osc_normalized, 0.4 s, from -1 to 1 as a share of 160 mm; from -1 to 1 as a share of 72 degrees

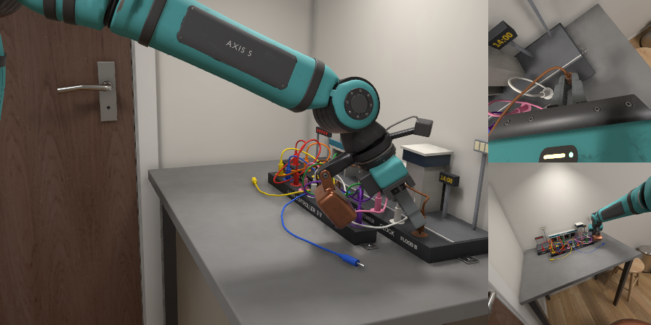R 802 -138 58, 54 -20 -82, -36 -93 0, 10. Camera 292 -757 342, 31 92 -25, 95 -32 1

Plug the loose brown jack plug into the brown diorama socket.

[-0.003, 0.001, -0.063, -0.001, -0.003, 0.000, 1.00]
